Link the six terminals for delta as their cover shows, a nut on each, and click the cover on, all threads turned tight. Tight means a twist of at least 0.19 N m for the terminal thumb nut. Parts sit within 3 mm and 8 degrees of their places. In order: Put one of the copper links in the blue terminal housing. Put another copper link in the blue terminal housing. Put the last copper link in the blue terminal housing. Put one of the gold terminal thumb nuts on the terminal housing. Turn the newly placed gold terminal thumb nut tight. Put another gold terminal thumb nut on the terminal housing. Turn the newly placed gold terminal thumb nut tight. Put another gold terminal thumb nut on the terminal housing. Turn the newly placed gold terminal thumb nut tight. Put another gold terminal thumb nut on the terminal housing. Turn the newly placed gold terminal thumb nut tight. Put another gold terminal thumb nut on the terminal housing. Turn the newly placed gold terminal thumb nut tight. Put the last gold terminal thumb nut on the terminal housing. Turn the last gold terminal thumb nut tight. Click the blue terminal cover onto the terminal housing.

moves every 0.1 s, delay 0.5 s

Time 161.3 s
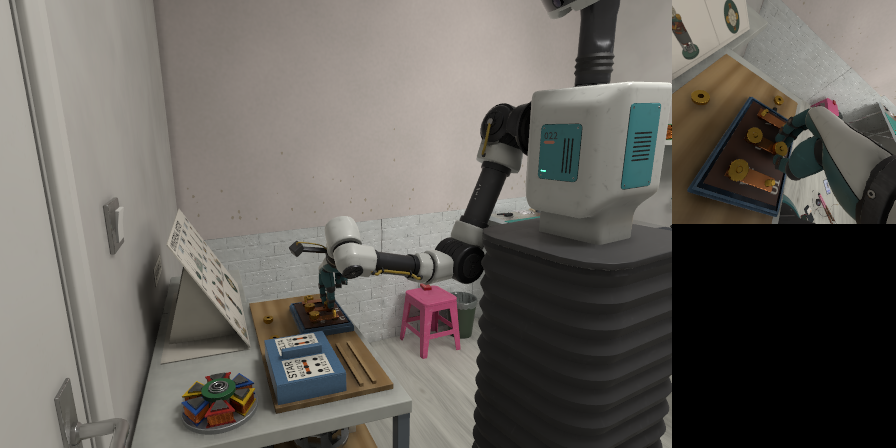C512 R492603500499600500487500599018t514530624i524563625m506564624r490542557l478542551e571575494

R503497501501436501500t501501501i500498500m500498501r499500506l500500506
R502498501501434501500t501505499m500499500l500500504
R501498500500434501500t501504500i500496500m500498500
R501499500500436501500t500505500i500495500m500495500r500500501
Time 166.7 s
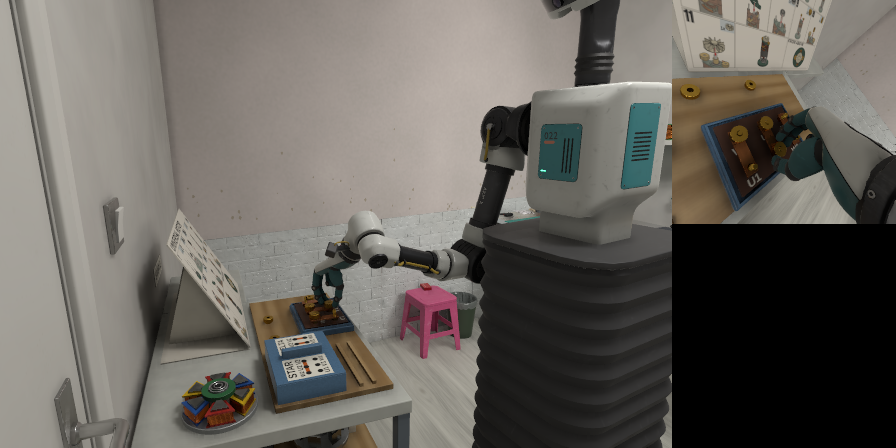C512 R493602501500600500425500566022t515528624i524566625m506564625r490541566l479539559e585580505

Rt502522493i499490497m499489495
Rt502524491i499489496m499487494r500500497l501501497
R500500499t502520493i499491497m499488495r500500497l501501498
R500501499500503500500l501501498
R500501499500511500500t502521493i498491497r500500497l500500498
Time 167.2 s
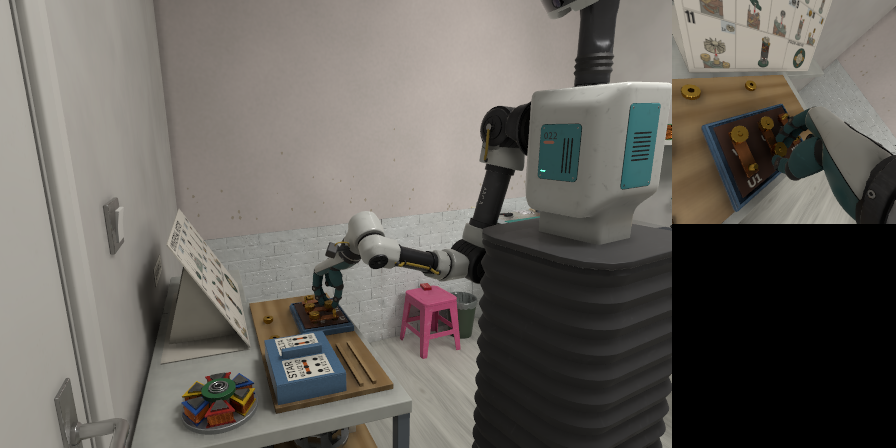C512 R493602500499600500425500566019t515529624i523564625m506563625r490541566l478539559e585580505

R500500499500519499500t502524491i498489497m500487495l500500498
R500500499500525499500t503527489i498488496m500486494r500501497l500500498
R500500499500526499500t505529488i498487496m500484493r500501497l500501498
R501501499500526500500t507528489i498489496l500501498
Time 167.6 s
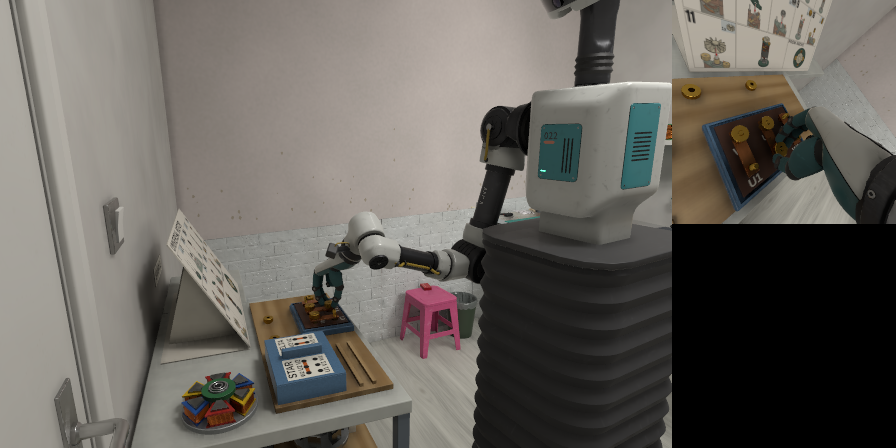C512 R493603500499600500425500566016t515531624i524562624m505562625r490541562l479540555e585580505

R501500500500524500500t509526490i498491497m499484493r500501498
R502500500500516500500t511524491i498493497m499486494l500501499
Rt512522492i498494498r500501499
Rt513521493r499501499
